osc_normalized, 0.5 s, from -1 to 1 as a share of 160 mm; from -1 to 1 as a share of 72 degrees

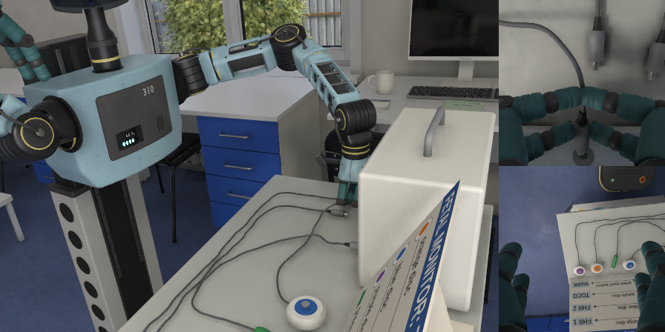R 294 -371 1273, 0 0 -100, 0 100 0, 112, tips 19 -66 131, 19 66 131, -19 66 131, -19 -66 131. L 546 207 839, 1 0 -100, -9 100 0, 0, tips 19 5 108, 19 -6 108, -19 -12 107, -19 13 108. Base. Camera 883 -640 1379, -54 73 -42, 83 55 -10

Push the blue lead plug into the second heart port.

[0.001, -0.002, -0.001, 0.000, 0.000, 0.000, -1.00, 0.000, 0.000, 0.000, 0.000, 0.000, 0.000, 0.000, 0.000, 0.000, 0.000, 0.000, 0.000, 0.006, -0.003, -0.006, 0.000, 0.000, 0.000, 1.00, 0.000, 0.000, 0.000, 0.000, 0.000, 0.000, 0.000, 0.000, 0.000, 0.000, 0.000, 0.000, 0.000, 0.000, 0.000]
